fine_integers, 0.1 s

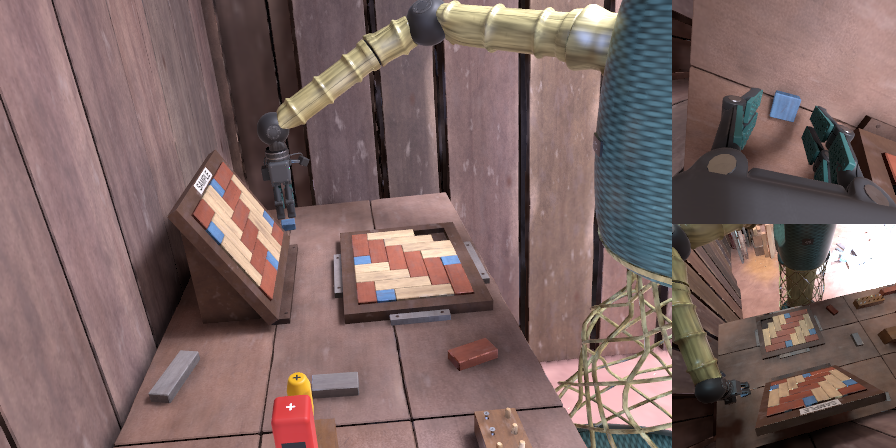R 925 -351 62, -1 0 -100, -33 95 0, 64. Base. Camera 408 970 642, 25 -87 -42, -97 -23 -10
92479,-35085,6171,5166,-30899,-29,6425,0,0,0

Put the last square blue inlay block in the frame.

92096,-35112,4726,5368,-30863,-36,5125,3,4,-1
